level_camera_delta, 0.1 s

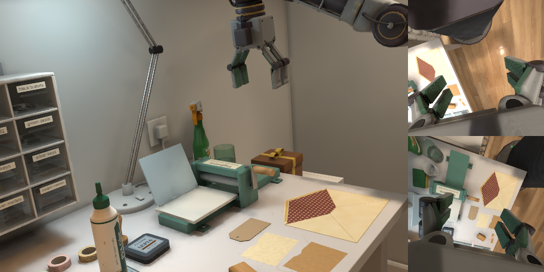R 115 132 920, 7 99 8, 75 0 -67, 96. L 494 124 678, 0 100 0, 75 0 -66, 112. Camera 444, -3 26 97, 99 11 0

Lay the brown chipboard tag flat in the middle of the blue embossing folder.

R492527485503500498491 L500499499500500500500
